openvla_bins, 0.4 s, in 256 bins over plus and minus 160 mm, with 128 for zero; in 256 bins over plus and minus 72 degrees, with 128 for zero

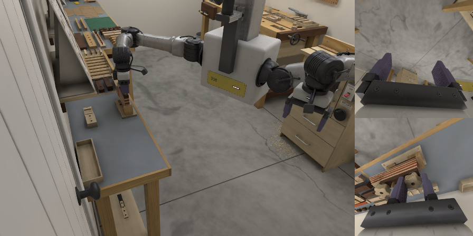R -254 -143 1270, -3 81 59, 18 59 -79, 35. L 390 2 810, -2 81 59, -76 -40 52, 94. Base. Camera 784, 2 -81 -59

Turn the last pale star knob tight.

127 128 129 126 200 180 69 128 128 128 128 128 128 255 128 128 128
